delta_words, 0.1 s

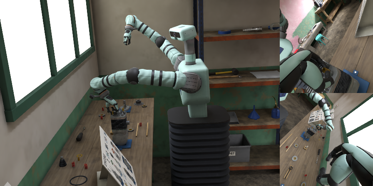R -116 336 2444, -9 100 3, -39 -1 -92, 12, tips 14 22 91, 14 57 92, 6 36 63. L -210 667 1859, 0 100 0, -91 -1 42, 0, tips 15 -31 88, 15 -52 91, 6 -37 61. Base. Camera 886, -2 28 96, 100 7 0

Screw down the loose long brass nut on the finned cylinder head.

R right 0 open 1t500499500m500500499 L right 1 up 1 near 1 tipnear 1 cw 24 close 1t501494497i502511495m500500497 B500500500
